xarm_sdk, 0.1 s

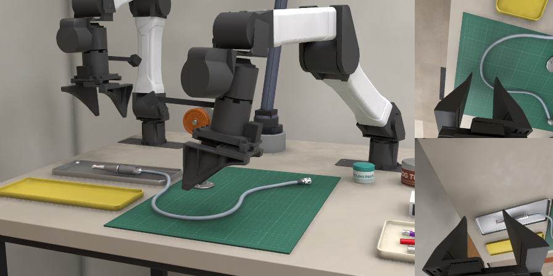R 266 -284 116, 0 2 -100, -1 100 2, 75. L 551 89 69, 8 -16 -98, -99 -11 -6, 47. Camera 1300 502 308, -87 -45 -20, -46 89 -1
right.set_servo_cartesian([266.5, -284.0, 116.1, 179.0, -0.1, -179.4])
right.set_gripper_position(850)
left.set_servo_cartesian([551.1, 88.9, 68.7, -176.6, -9.7, -84.5])
left.set_gripper_position(533)

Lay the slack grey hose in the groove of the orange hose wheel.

left.set_servo_cartesian([558.3, 89.8, 55.7, -177.7, -9.7, -81.5])
